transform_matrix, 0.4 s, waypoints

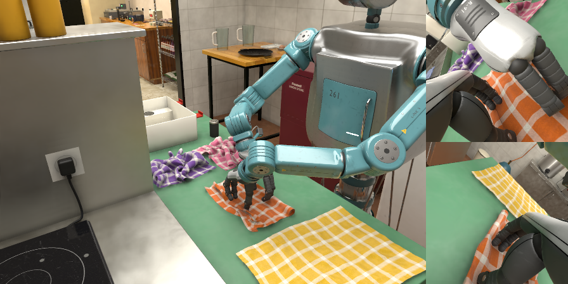R 458 -17 16, 0 0 -100, 3 100 0, 48, tips 15 15 125, 21 78 125, 4 78 125. L 540 -11 17, 0 0 -100, -3 100 0, 48, tips 15 -15 125, 21 -78 125, 4 -78 125. Base. Camera 1006 643 601, -45 -78 -44, -86 51 -3
right matrix: -0.999 0.033 0.000 0.458 0.033 0.999 0.001 -0.017 0.000 0.001 -1.000 0.016; gripper: 0.048; thumb: 0.015 0.015 0.125; index: 0.021 0.078 0.125; middle: 0.004 0.078 0.125
left matrix: -1.000 -0.029 0.005 0.540 -0.029 1.000 0.001 -0.011 -0.005 0.000 -1.000 0.017; gripper: 0.048; thumb: 0.015 -0.015 0.125; index: 0.021 -0.078 0.125; middle: 0.004 -0.078 0.125
base: 0.000 0.000 0.000

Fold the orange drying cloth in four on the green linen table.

right matrix: -0.999 0.033 -0.001 0.458 0.033 0.999 0.001 -0.016 0.001 0.001 -1.000 0.012; thumb: 0.015 0.016 0.124; middle: 0.004 0.079 0.125
left matrix: -1.000 -0.030 0.004 0.540 -0.030 1.000 0.002 -0.011 -0.004 0.001 -1.000 0.015
